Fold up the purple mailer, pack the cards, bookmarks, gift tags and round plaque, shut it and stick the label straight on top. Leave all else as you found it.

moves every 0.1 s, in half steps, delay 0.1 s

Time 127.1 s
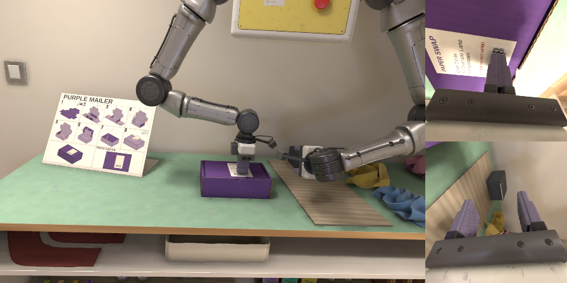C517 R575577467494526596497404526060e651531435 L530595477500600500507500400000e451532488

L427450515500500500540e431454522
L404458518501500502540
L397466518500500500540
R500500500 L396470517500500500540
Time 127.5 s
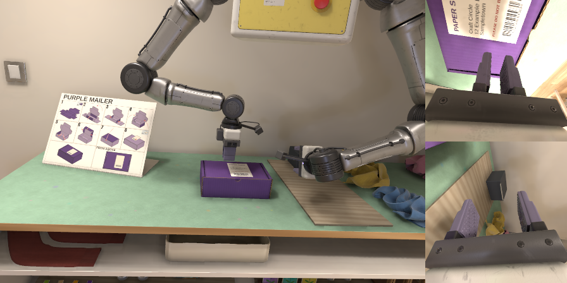C517 R574577467494526596497404526060e651531435 L514585480499600501507501400022e438523491

L400470519500500500534
L416474516
L438482511
L465490505
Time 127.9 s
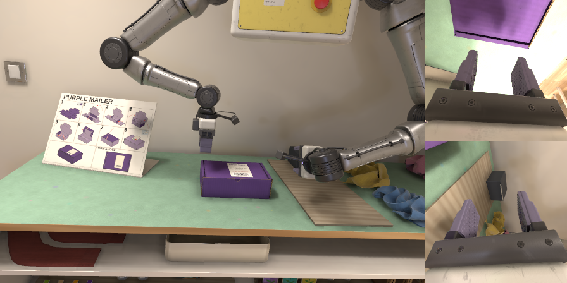C517 R574577467494526596497404526060e651531435 L495579484500600500507500400058e421505496

hold
hold
hold
hold
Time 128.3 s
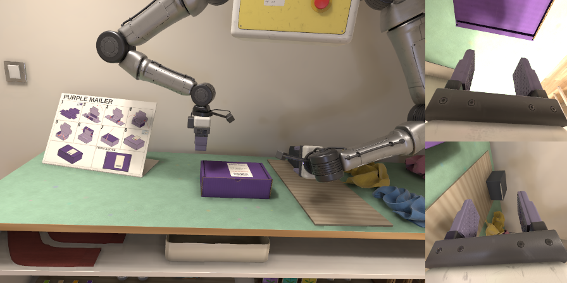C517 R574577467494526596497404526060e651531435 L492578484500600500507500400061e418500497

hold
hold
hold
hold
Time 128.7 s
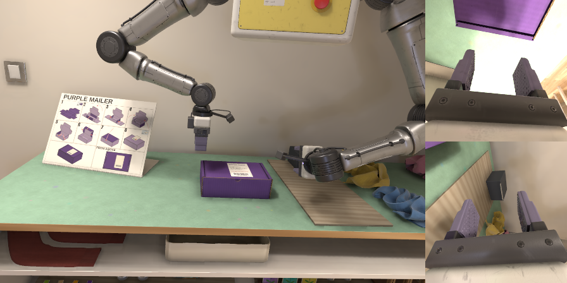C517 R574577467494526596497404526060e651531435 L492578484500600500507500400061e418500497

hold
hold
hold
hold
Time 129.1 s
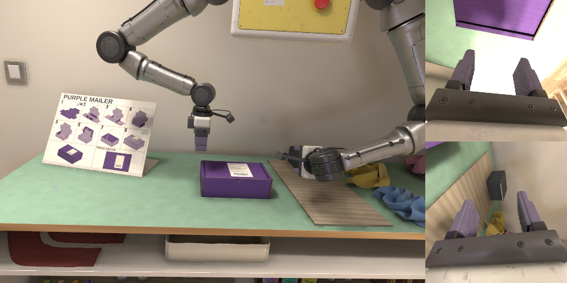C517 R574577467494526596497404526060e651531435 L492578484500600500507500400061e418500497

done
